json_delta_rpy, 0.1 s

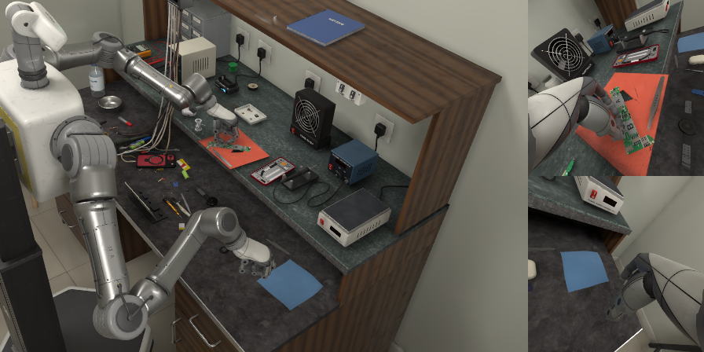R 388 -520 134, 0 0 -100, 69 -72 0, 8, tips 17 33 122, 19 68 124, 7 47 80, -11 44 71. L 672 -12 174, -4 -10 -99, -70 71 -5, 0, tips 18 -40 122, 19 -62 123, 7 -47 72, -11 -45 64. Base. Camera -344 -1241 1341, 55 55 -63, 75 -65 9

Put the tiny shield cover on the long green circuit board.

{"left": {"grip": 0.01, "thumb": {"thumb_x": 0.0, "thumb_y": 1.1, "thumb_z": 0.1}, "index": {"index_x": 0.0, "index_y": -1.1, "index_z": 0.2}}}
